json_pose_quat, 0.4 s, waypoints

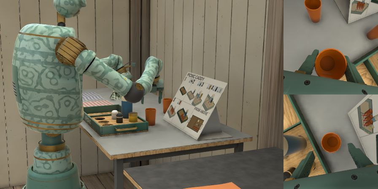R 518 -8 135, 8 34 -94, 97 -24 0, 80. L 525 267 138, 44 -36 -82, -64 -77 0, 58. Base. Camera -282 -1869 556, 37 91 -19, 93 -37 0
{"right": {"position": [0.518, -0.008, 0.135], "rotation": [0.108, -0.775, -0.607, -0.139], "gripper": 0.080}, "left": {"position": [0.525, 0.267, 0.138], "rotation": [0.101, 0.898, -0.325, 0.279], "gripper": 0.058}, "base": [0.000, 0.000, 0.000]}

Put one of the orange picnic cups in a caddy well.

{"left": {"position": [0.426, 0.217, 0.138], "rotation": [0.169, 0.796, -0.528, 0.244], "gripper": 0.055}}
